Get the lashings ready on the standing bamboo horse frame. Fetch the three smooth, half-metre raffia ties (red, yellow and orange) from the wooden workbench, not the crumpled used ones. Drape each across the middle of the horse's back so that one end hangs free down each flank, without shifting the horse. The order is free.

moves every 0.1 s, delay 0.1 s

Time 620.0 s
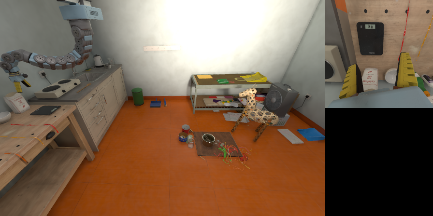C533 R186608520496600501520502402092e242553536

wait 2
R500500499
R499502498500501501500
R498503498500501502500
R498504497500501503500
R498505496501501505500
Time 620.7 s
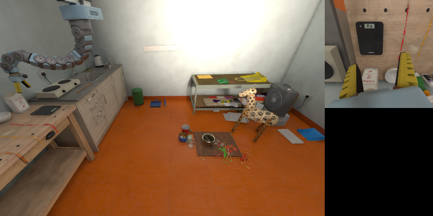C533 R186609519494600501519502402092e243554535

R498507494501502505500
R497508494501502506500
R497509494501502507500
R499510494501502507500
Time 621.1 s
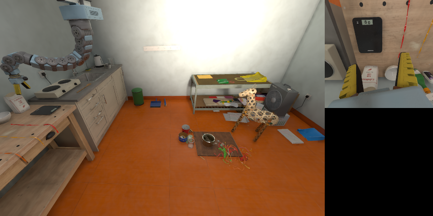C533 R185612517487599503516505401092e248558530

R499510494502502508500
R500511495503502509500
R501512495503502510500
R502512496504501510500
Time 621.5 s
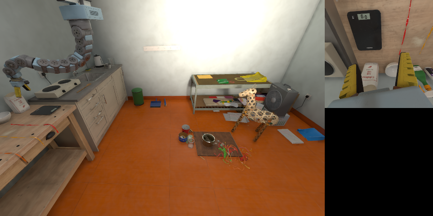C533 R184617515475597507512510401092e256563524

R503511497505501510500
R505512498505501511500
R507512499506500512500
R509510500507499512500
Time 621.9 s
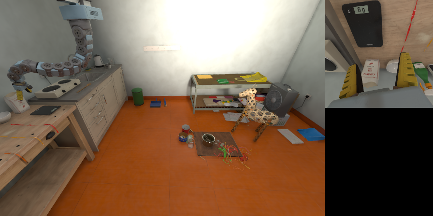C533 R186622514461591514508519402092e267570518

R510509501508498512500
R513508502509497513500
R513506502510496513500
R517506501511495513500
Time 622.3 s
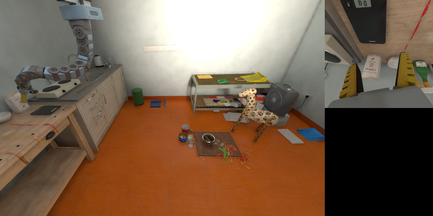C533 R190626514446581523507532405092e283578513

R517503500511493513500e542514496
R519503499511492513500e543512498
R520501497512490512500e542516500
R523500496513489512500e543516502
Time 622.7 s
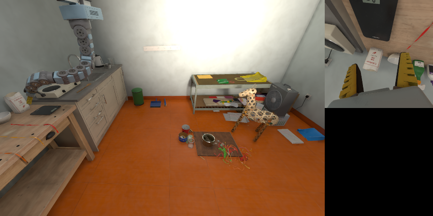C533 R198627514430565528510548413092e301584511

R523499494513487512500
R526501490513485511500
R526500489513485510500e542516511
R528501487513484509500e540512512
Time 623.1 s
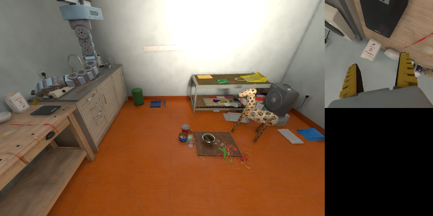C533 R208627511415548523518566427092e319590514

R530503484512483508500e539511514
R532505483512482508500e538512517
R534507483512481507500e537511519
R535509482512481505500e534511520
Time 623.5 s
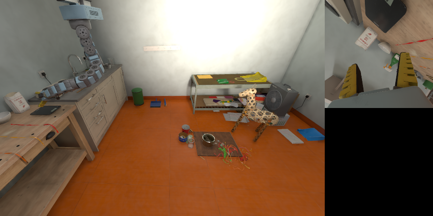C533 R221628503407535507526580447092e336594520

R535511483512481504500e531509520
R535512485511482504500e528508520
R537515485510482502500
R537516487510482501500
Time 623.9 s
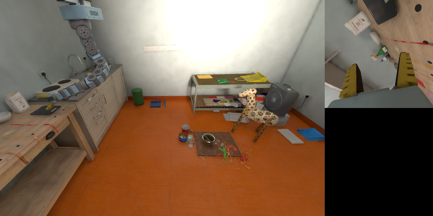C533 R237633496406531486534589471092e349597529

R535516489510483501500
R534518493510485500500
R532517494509486500500
R530516496507487500500
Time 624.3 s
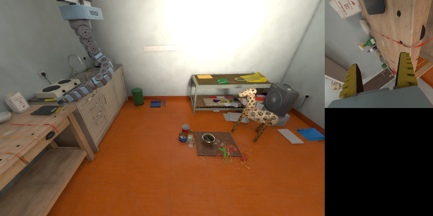C533 R253641491412534468538592494092e358599538

R528516498507488499500
R525515499507490499500
R521512500506491499500
R518510500504492499500
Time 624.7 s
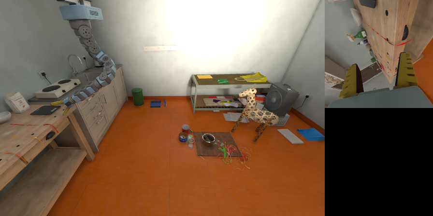C533 R263647490418539458539592509092e363600543

R514508500503494499500
R510506501503496499500
R505504501
hold
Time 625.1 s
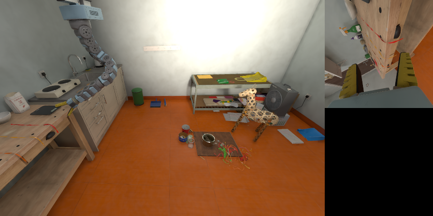C533 R270650490423542453539591518092e365599546

hold
R501500500
hold
R500500500
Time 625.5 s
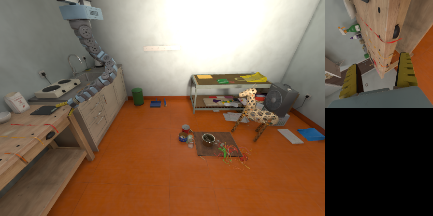C533 R271651490423542453539590518092e366599546

R500500499500499500500
R501499495500498500500
R502498488500496500500
R504497481500493501500
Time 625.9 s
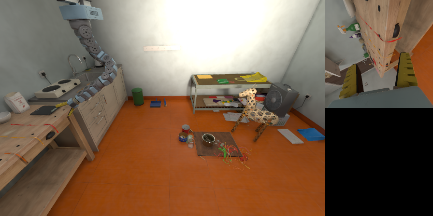C533 R271650489424542451538590519092e365599546

R506496476501491501500
R508497472501489501500e494502494
R510497468501488501500e493504494
R513499466503486500500e492502493
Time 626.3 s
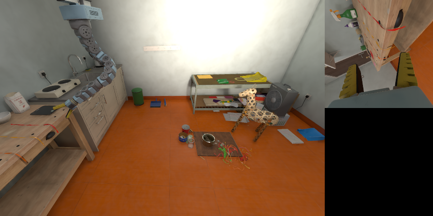C533 R273649478431542442534591525092e363599543

R516501465504484499500e490502491
R516506468506484499500e489503490
R518510471508484498500e489502490
R516512475510485498500e488501489
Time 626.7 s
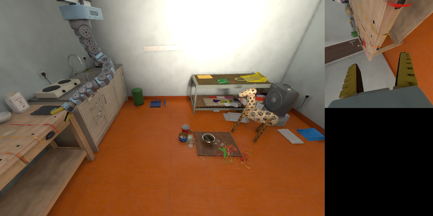C533 R281652461448549430527587542092e358600538

R514515481512485498500e487501489
R511518489514487498500e486502488
R509521496516488498500e487500488
R504521501517490498500e486500487
